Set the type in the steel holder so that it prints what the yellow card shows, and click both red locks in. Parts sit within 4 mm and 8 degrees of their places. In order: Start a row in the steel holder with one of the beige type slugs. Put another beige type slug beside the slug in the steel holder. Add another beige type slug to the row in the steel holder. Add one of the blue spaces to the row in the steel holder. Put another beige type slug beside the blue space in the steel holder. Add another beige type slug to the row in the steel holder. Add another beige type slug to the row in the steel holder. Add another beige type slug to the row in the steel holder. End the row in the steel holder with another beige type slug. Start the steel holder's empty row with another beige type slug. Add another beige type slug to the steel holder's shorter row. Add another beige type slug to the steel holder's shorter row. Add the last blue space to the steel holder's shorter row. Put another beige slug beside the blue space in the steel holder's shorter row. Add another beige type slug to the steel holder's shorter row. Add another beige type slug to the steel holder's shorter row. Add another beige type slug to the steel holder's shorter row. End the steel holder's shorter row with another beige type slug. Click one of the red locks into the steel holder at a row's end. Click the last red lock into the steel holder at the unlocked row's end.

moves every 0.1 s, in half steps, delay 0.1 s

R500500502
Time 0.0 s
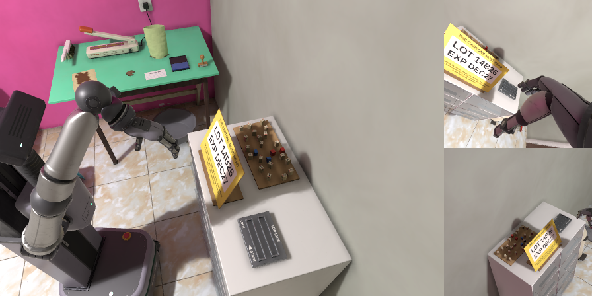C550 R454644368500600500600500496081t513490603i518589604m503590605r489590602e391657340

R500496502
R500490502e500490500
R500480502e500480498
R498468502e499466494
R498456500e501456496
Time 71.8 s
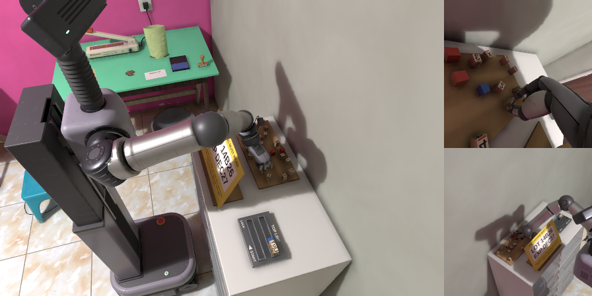C550 R530718407500600500562500422004t513528605i513551605m505537559r492534552e488631371

R498448496500504500500
R498440476500522500500i502489497m500500497r500500498
R498440450500544500500
R499450422500568500500
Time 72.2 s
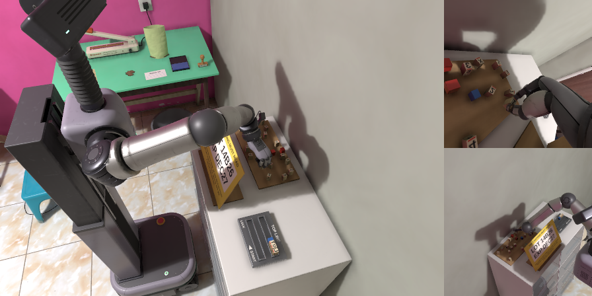C550 R530711405500600500557500418003t513528605i513552606m505537556r492534550e487626369

R500462402500586500500m500500498r500501498
R499476392500596500500
R499482388500598500500
R499488388498600500500
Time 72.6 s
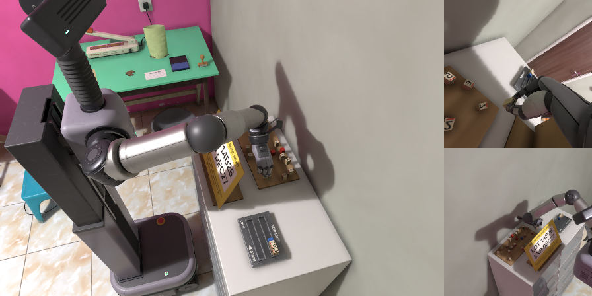C550 R530705390500600501514501401003t513528605i513552606m505537554r492535548e486624362

R498492386498600502500m500501499r500501499
R498496386498602502500
R498500386500602500500
R498502386500600500500
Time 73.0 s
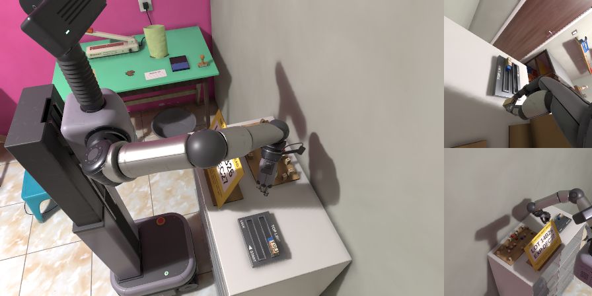C550 R531704371500600500458500409004t513528605i513552606m505538553r492536547e487627353

R497504388498598500500
R497506398498590500500
R496508410498580500500
R498510428498564500500
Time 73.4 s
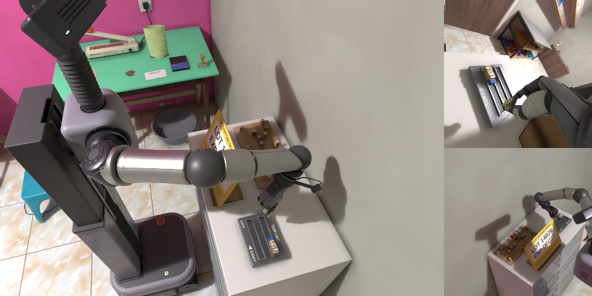C550 R531705353500600500418500443004t513528605i513552606m505538553r492536547e486632344

R497512444500550500500
R499512462500536500500
R498510472500526500500
R499508484500516500500
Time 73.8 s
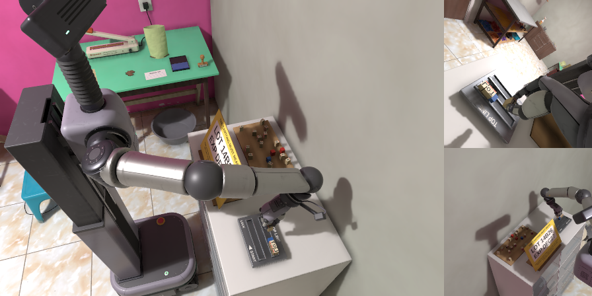C550 R531707344500600500405500469004t513528605i513552606m505538553r492536547e486636339

R497508490500510500500
R498506496
R498504498t502510496
hold
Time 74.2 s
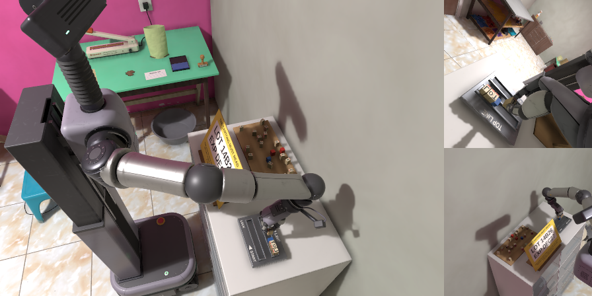C550 R531709342500600500403500474004t513528605i513552606m505538553r492536547e486638338

hold
hold
hold
R498504502500502498500
R498510502500504498500
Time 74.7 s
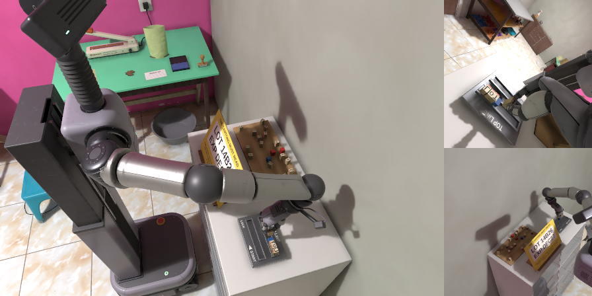C550 R531709342500600500403500474004t514528604i513551606m505538553r492536547e486638338

R498518500
R498524500
R498526500
R498524502
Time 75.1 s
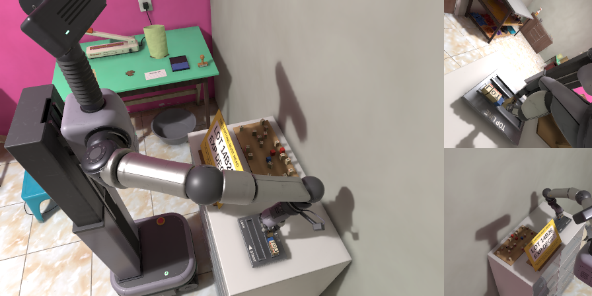C550 R531711342500600500403500476004t514528604i513551606m505538553r492536547e486639338

R498520502
R498516502
R498512500
R500508500
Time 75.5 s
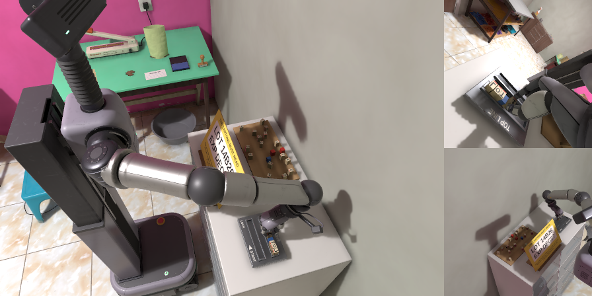C550 R531715342500600500403500476004t514528604i513552606m505538553r492536547e487642338

R500504498
R500502498
hold
R498500498
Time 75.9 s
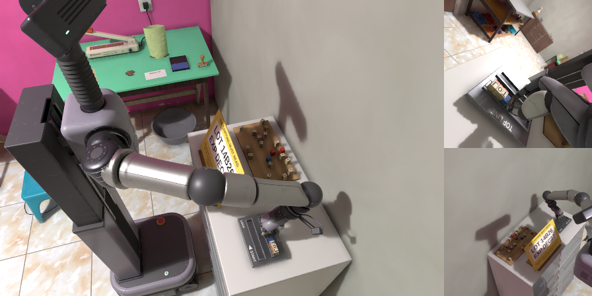C550 R531717341500600500403500476004t514528604i513552606m505538553r492536547e487643338

R498500498
R498502498
hold
R498500500500502500500
